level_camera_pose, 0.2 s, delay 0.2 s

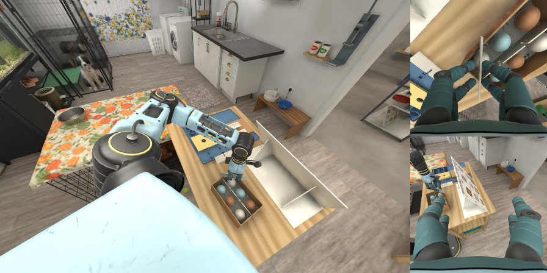R 509 315 -39, -9 49 87, 100 2 9, 112, tips 19 -66 131, 19 66 131, -19 66 131, -19 -66 131. L 130 594 286, 0 100 -1, -19 0 -98, 9, tips 19 13 131, 19 -13 131, -19 -12 131, -19 13 131. Base. Head 52 49. Camera 706, 0 75 66, 100 0 0
R627579240491549587600502509112t500500500i500500500m500500500r500500500 L533648322500600499481500402009t500500500i500500500m500500500r500500500 B500500500 E500500

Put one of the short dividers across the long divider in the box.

L533648322500600500481500402004t500495500i500503500m500504500r500497500
